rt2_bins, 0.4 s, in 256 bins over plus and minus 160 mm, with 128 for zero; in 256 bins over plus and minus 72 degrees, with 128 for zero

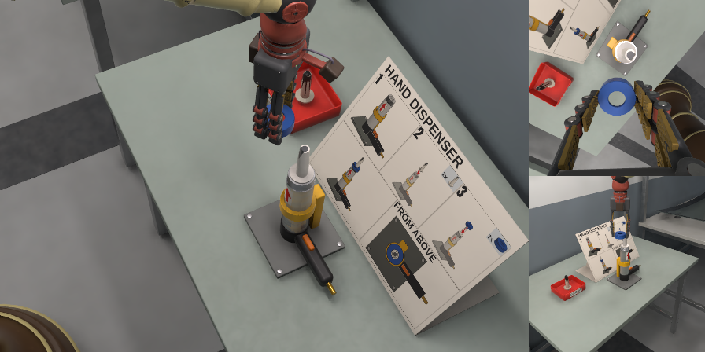R 651 -408 1086, 0 0 -100, -97 -25 0, 56. Camera 96 -819 2041, 41 32 -86, 65 -76 2

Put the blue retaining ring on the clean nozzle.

0 123 85 136 128 128 155 165
